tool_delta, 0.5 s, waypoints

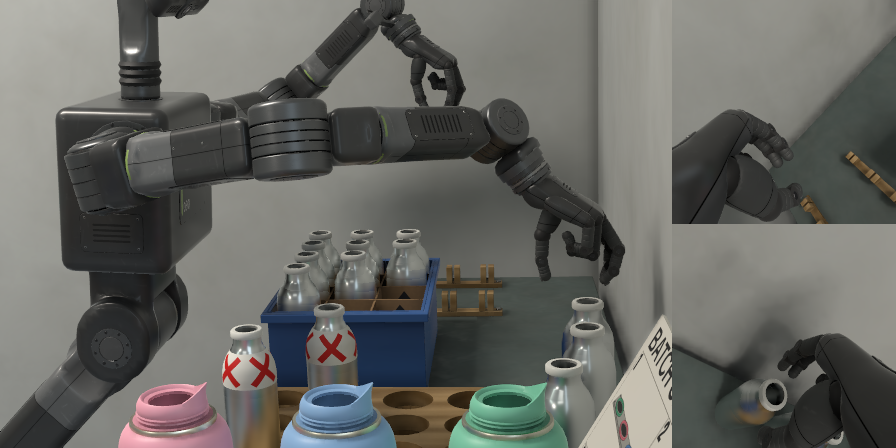R 304 393 1454, -1 100 0, 97 1 -25, 64, tips 15 7 124, 24 86 126, 6 86 126, -10 40 66, -22 39 60. L 179 230 2109, 0 100 0, -92 0 39, 26, tips 15 -27 124, 21 -68 126, 4 -67 125, -9 -33 67, -20 -33 62. Base. Camera 1384, -1 21 98, 100 5 0

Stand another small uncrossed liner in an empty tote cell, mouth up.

R490518502499501501501t500500500i500500500m500500500r500500500l500500500 L500501500500500500499t501499499i500500500m500501499r499500501l500500500 B500500500
